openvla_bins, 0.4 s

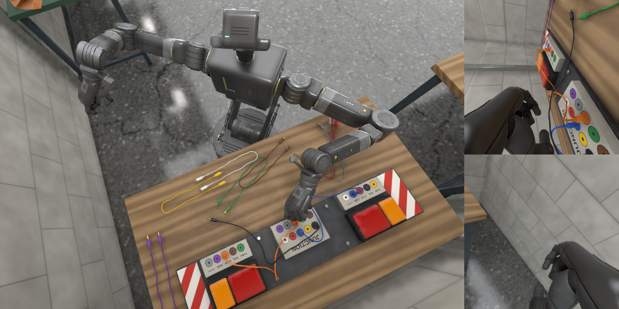R -522 -188 861, 4 31 95, -72 67 -19, 15, tips 17 26 106, 17 68 108, 6 43 74, -10 40 67, -22 39 60. L 248 224 763, 37 80 46, 84 -51 21, 15, tips 17 -25 106, 17 -68 108, 7 -44 74, -10 -40 66, -21 -39 59. Base. Camera 1781, -4 -31 -95

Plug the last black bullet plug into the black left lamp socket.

128 128 128 128 128 128 39 128 128 128 128 128 128 128 128 128 128 128 128 128 128 128 81 129 124 166 90 106 41 128 128 128 128 128 128 128 128 128 128 128 128 128 128 128 128 128 128
